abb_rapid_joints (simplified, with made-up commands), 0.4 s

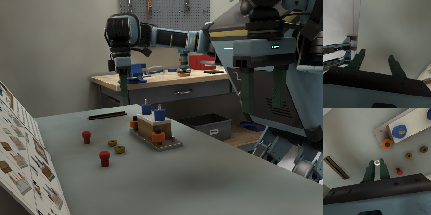R joints 131 32 -94 93 99 -92 -105, 539 -149 132, -1 0 -100, 25 97 0, 14. L joints 133 71 -87 113 -80 102 -47, 444 373 168, 0 0 -100, 100 -1 0, 65. Torso joints 362. Base. Camera 864 785 290, -43 -88 -21, -89 45 -5
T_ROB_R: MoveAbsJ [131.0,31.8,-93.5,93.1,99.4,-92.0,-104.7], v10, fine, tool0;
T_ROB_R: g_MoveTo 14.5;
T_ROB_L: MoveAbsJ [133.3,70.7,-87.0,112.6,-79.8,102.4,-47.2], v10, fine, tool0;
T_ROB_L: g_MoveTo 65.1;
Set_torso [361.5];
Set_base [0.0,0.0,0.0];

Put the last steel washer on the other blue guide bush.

T_ROB_R: MoveAbsJ [133.1,19.4,-91.0,89.5,102.3,-93.7,-94.8], v300, fine, tool0;
T_ROB_R: g_MoveTo 0.0;
